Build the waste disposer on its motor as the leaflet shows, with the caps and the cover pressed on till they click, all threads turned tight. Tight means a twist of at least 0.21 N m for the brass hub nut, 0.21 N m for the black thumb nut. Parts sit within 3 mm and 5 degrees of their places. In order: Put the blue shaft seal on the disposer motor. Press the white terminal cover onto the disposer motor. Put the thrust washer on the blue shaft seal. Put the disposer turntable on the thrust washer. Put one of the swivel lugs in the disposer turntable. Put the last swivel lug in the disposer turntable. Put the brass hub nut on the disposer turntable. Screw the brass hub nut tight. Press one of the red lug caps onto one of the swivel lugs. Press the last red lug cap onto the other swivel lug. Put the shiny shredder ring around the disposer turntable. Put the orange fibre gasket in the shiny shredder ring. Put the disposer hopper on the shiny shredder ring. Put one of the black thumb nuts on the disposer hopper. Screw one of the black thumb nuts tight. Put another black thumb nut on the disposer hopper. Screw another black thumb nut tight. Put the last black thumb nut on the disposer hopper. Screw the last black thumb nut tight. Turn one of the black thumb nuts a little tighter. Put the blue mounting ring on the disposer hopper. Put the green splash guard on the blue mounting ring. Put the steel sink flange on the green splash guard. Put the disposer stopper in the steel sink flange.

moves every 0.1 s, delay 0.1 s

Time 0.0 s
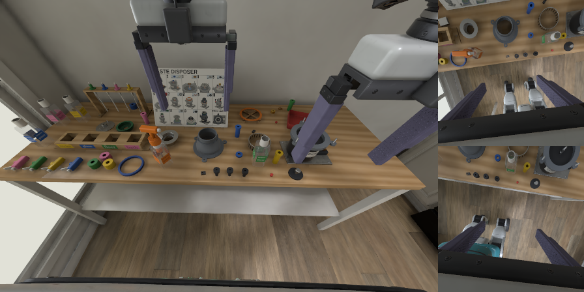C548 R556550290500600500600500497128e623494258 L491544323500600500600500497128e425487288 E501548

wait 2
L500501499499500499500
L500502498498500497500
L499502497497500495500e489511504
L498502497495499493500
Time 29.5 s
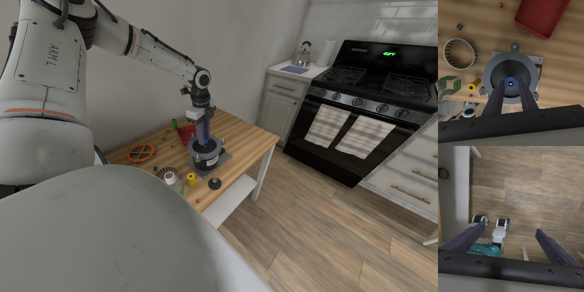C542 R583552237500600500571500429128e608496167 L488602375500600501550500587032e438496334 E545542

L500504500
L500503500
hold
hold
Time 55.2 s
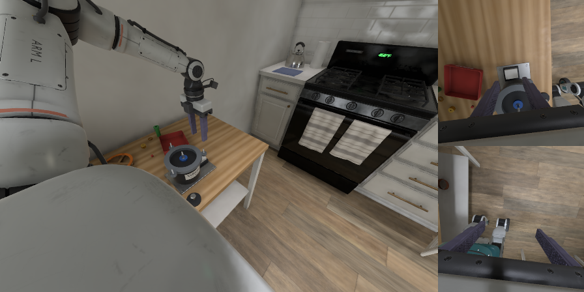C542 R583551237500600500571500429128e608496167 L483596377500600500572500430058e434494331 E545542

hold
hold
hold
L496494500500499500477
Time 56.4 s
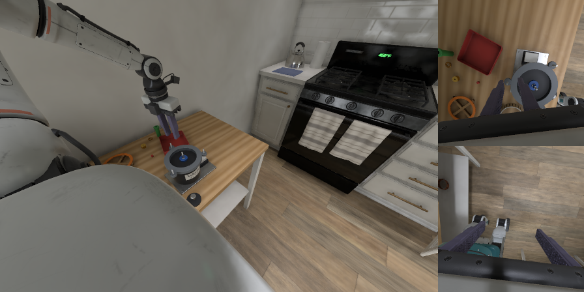C542 R583552237500600500571500429128e608496167 L452592373504600509590500457035e417487314 E545542

L445502493503484499500e488491473
L446502493504484500500
L445502492504483500500
L445502493504483500500
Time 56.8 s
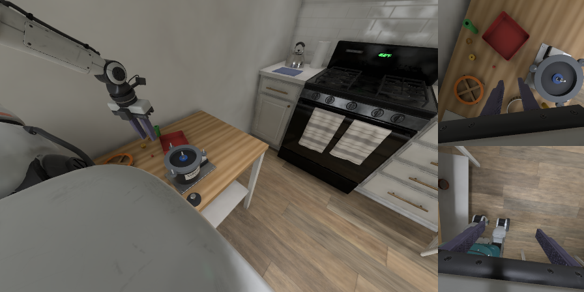C542 R583551237500600500571500429128e608496167 L428593370503599515598500481035e409483302 E545542

L445502493504484500500
L445502493504484501500e494498484
L445502493504484501500e496498487
L447504493504484501500e494502489
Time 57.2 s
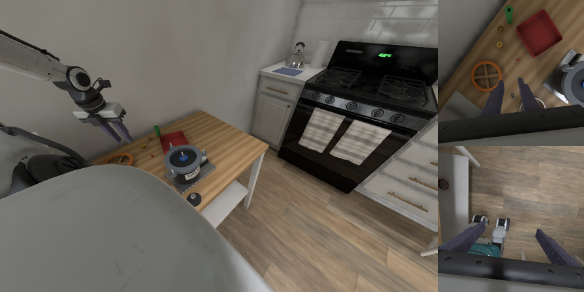C542 R583551237500600500571500429128e609496167 L404594366499598522600499506035e404483292 E545542

L452509494504485502500
L465521496503490502500
L481532497501495501500
L492532499
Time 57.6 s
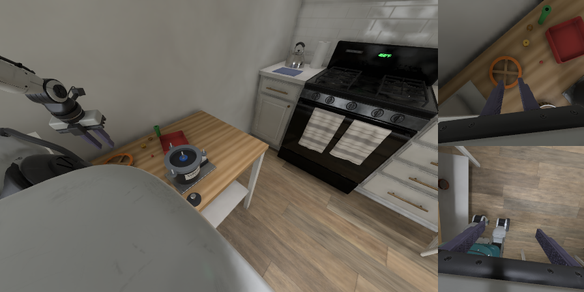C542 R583551237500600500571500429128e608496167 L386601364494596526597500524035e401486290 E545542

L498525500500499501500
L500513500
hold
hold
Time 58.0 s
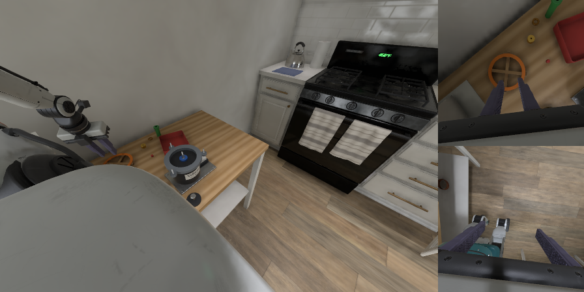C542 R583551237500600500571500429128e608496167 L385610364493596526597500526035e399491295 E545542

hold
L500500500
B507500500
B520500501
B534500501
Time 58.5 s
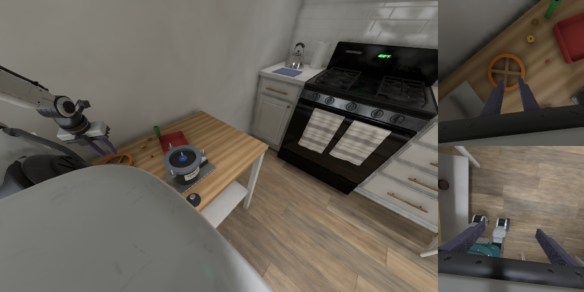C542 R583551237500600500571500429128e608496167 L385610364493596527597500526035e400491295 E545542

B546500502
B554500502
B558500502
B558500502
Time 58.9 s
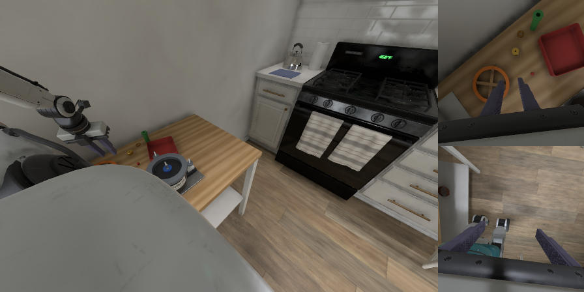C542 R583551237500600500571500429128e606496165 L385610364493596526597500526035e397490293 E545542

B556500502
B549500502
B539500501
B527500501
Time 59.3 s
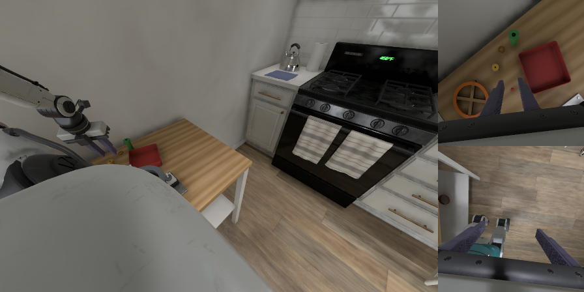C542 R583552236500600500571500429128e606496165 L384610364492596526597501526035e398490293 E545542

B514500501
hold
hold
hold
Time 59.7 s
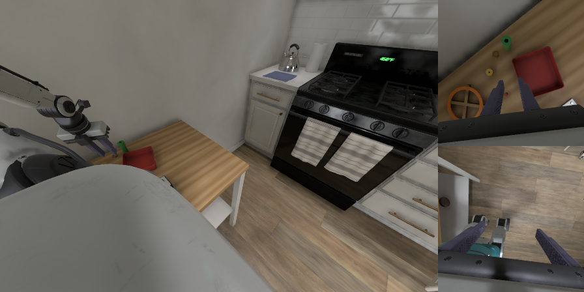C542 R583551237500600500571500429128e609496167 L385610364492596526597501526035e400490295 E545542

hold
hold
hold
L499500501
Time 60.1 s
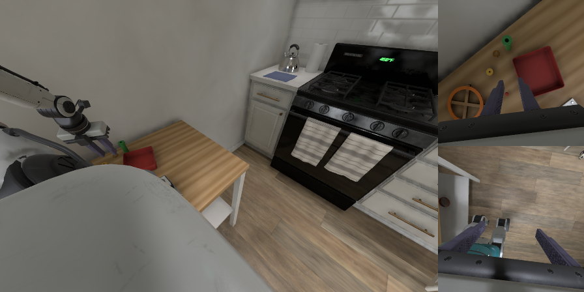C542 R583551237500600500571500429128e608496167 L385610364493596526597500526035e400490295 E545542

L495500507
L489500515
L481500525
L474500534
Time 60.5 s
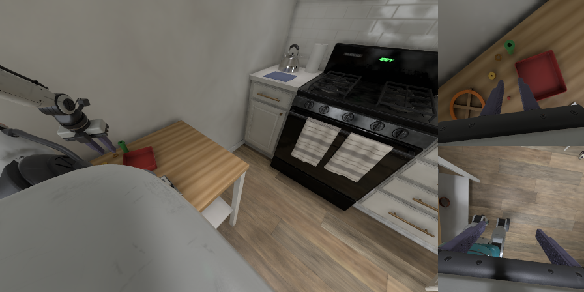C542 R583551237500600500571500429128e608496167 L381610369493596526597500526035e398493296 E545542

L471501538
L472504537
L478514529
L484523519
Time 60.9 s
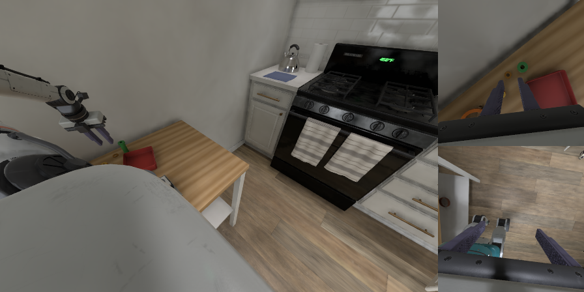C542 R583551237500600500571500429128e608496167 L369611384493596526597500525035e394507304 E545542

L492524509
L497520503
L499511500
hold
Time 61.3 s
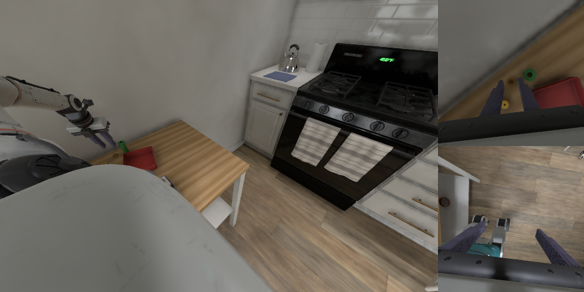C542 R583551237500600500571500429128e608496167 L366620388493596526597500525035e394517310 E545542

hold
hold
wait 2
L500505500
L500511500501500500500
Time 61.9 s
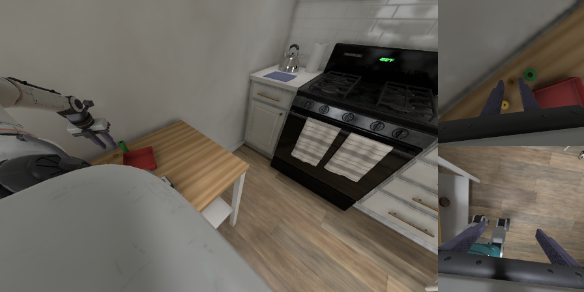C542 R583551237500600500571500429128e608496167 L366621388493596526597500526035e394517310 E545542

L499519501
L499525501
L499525502
L499522501
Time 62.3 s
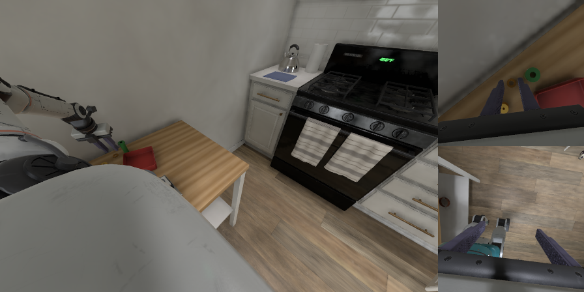C542 R583551237500600500571500429128e608496167 L366629388493596527597500526035e395522312 E545542

L500515500
L500508500
hold
hold
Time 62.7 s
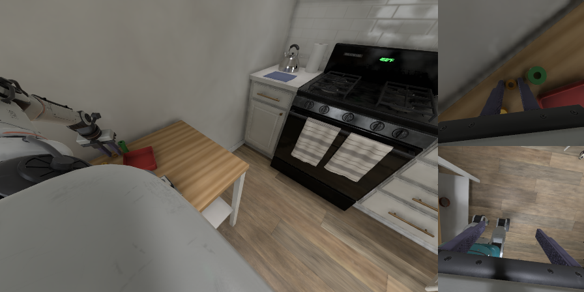C542 R583551237500600500571500429128e608496167 L366636389493596527597500526035e396527315 E545542

hold
hold
L500500500500499500465
hold
hold
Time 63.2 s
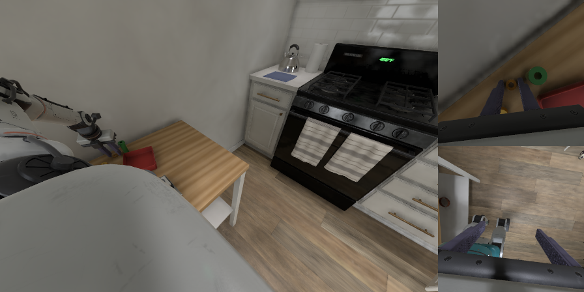C542 R583551237500600500571500429128e608496167 L366636389492596527596500526035e396527315 E545542

hold
hold
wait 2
L500495500
L500488500
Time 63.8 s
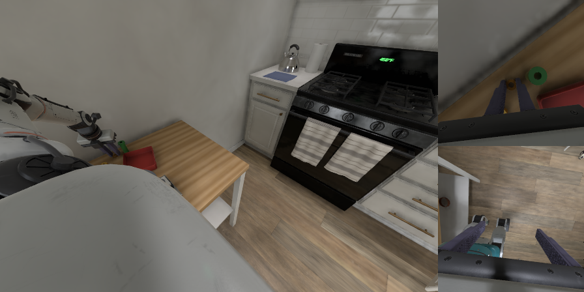C542 R583551237500600500571500429128e608496167 L366636389492596527596500526024e396527315 E545542

L499475499
L500463499e497476489
L501454499
L505452499
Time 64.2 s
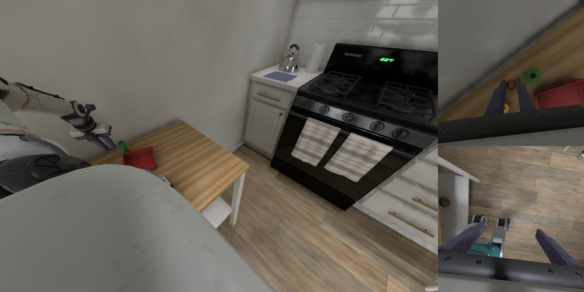C542 R583551237500600500571500429128e608496167 L366623388492596527596500526024e395520312 E545542

L517460498
L530470496
L542479494
L549485493
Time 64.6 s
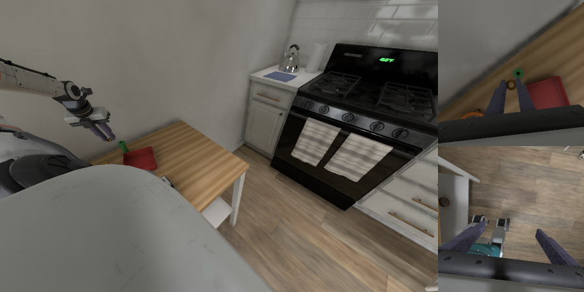C542 R583552237500600500571500429128e608496167 L375606387492596527596501527024e395507306 E545542

L552487492e516471498
L552487492e518472499
L551487492e519475500
L551487492e520477501
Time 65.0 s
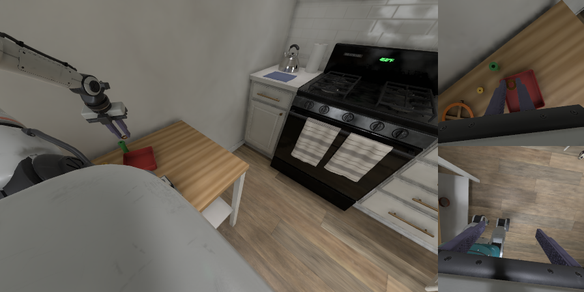C542 R583552237500600500571500429128e608496167 L398600384492596527596501527024e402493304 E545542

L552487492e521479501
L552487492e523480502
L552487492e518485501
L552487493e507494499
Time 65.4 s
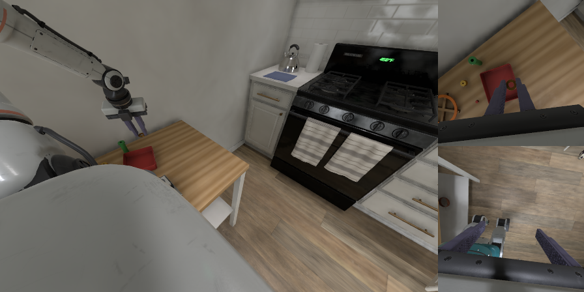C542 R583551237500600500571500429128e608496167 L421594380491596527596501527024e413483305 E545542

L551488493e498502500
L551488492e493508503
L551487492e491512508
L551486493500500499500e497511512
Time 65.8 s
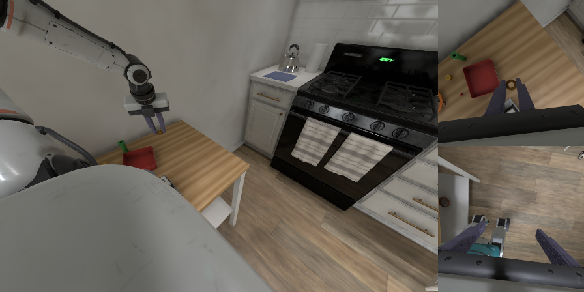C542 R583551237500600500571500429128e608496167 L444588376491596527596501526024e414482306 E545542

L551486493e510503515
L551487493
L551488493e518502519
L549488493e519502518
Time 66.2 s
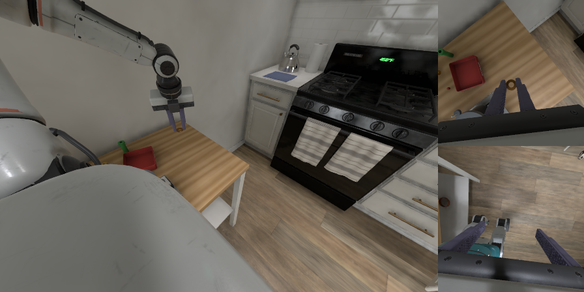C542 R583551237500600500571500429128e608496167 L466582373491596527596501527024e419483312 E545542

L538490495e518498512
L526493496e511500508
L513497498
hold
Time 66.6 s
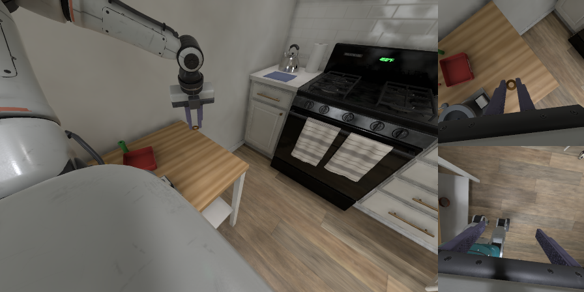C542 R583551237500600500571500429128e608496167 L481579371492596527596501527024e426484318 E545542

L500500500500500499500
hold
B499500500
B493500500
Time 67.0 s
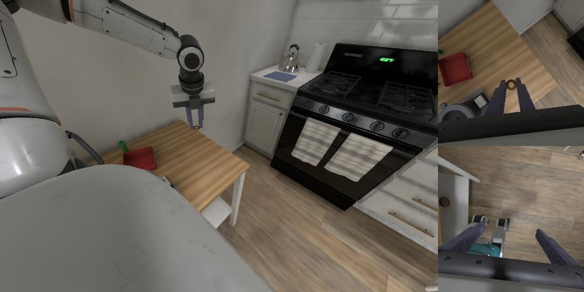C542 R583551237500600500571500429128e608496167 L482579371493596527596500527024e426484319 E545542

B483500500
B471500499
L499498499 B460500499
B450500499
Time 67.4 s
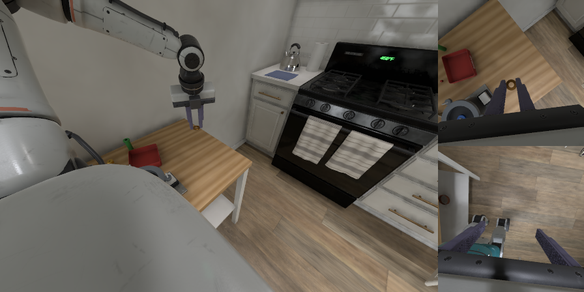C542 R583551236500600500571500429128e608496167 L481579370492596527596500527024e426484318 E545542

B444500500
B439500499
B437500499
B438500499
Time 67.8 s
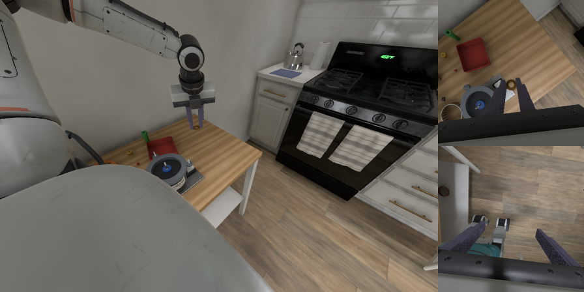C542 R583551236500600500571500429128e608496167 L482579371493596527596500527024e426484319 E545542

B441500499
B446500499
B453500500
B462500500
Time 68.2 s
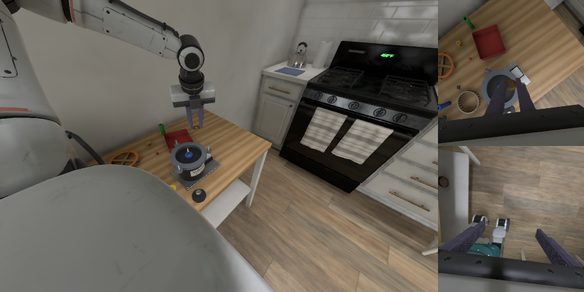C542 R583551237500600500571500429128e611496169 L482579371493596527596500527024e428484321 E545542

B473500499
B485500499
hold
hold
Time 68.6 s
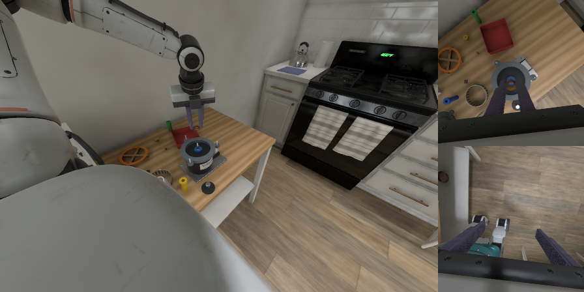C542 R583551237500600500571500429128e609496168 L482579371493596528596500527024e427484319 E545542

hold
hold
hold
hold
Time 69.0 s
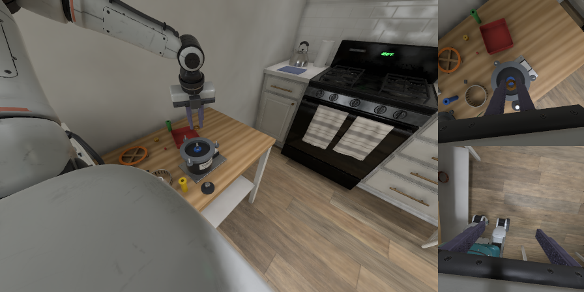C542 R583551237500600500571500429128e608496167 L482579371493596527596500527024e427484319 E545542

hold
L498506500
L497514501
L496524502
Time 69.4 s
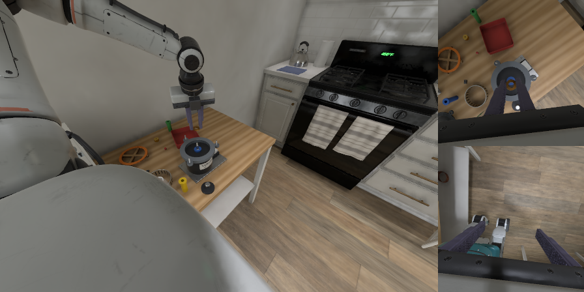C542 R583551237500600500571500429128e608496167 L481581371493596527596500527024e426484319 E545542

L496531501
L498530500
L500523500
L500515500
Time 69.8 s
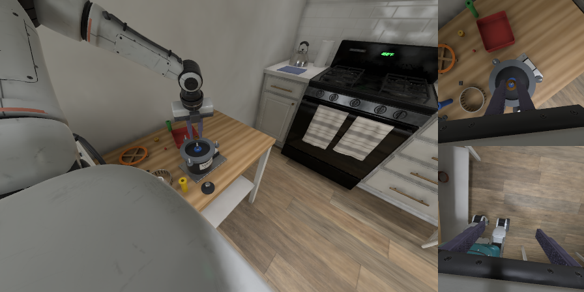C542 R583551237500600500571500429128e608496167 L480593371492596527596500527024e428488323 E545542

L500509500
hold
hold
hold
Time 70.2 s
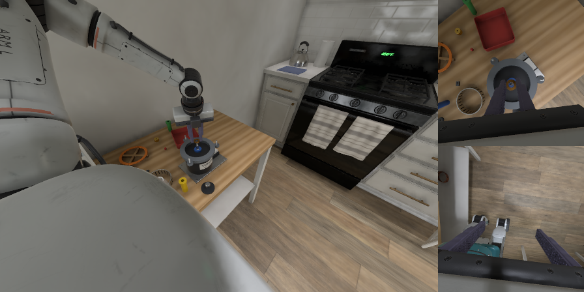C542 R583551237500600500571500429128e608496167 L480596371493596527596500527024e429489325 E545542

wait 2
L500501500
L500502500
L500504500
L500506500
L500508500
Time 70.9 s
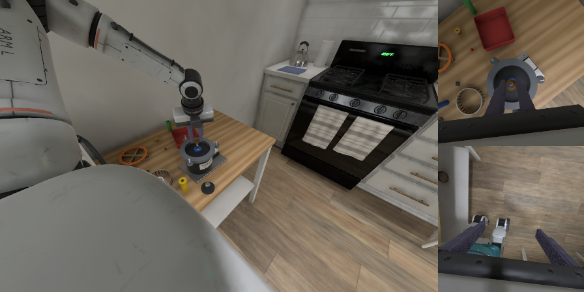C542 R583551237500600500571500429128e608496167 L480597371493596527596500527024e429490326 E545542

L500509500
L500509500
L500507500e505500502
L500505500
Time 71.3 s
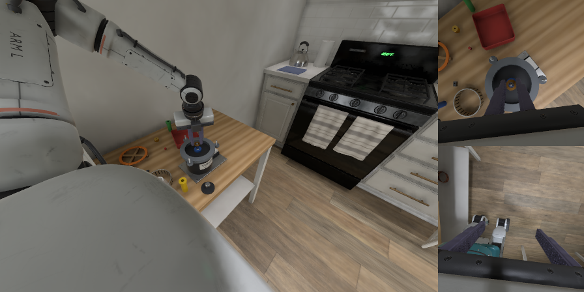C542 R583551237500600500571500429128e608496167 L480601371493596527596500527024e431491327 E545542

L500504500
hold
L500501500
hold
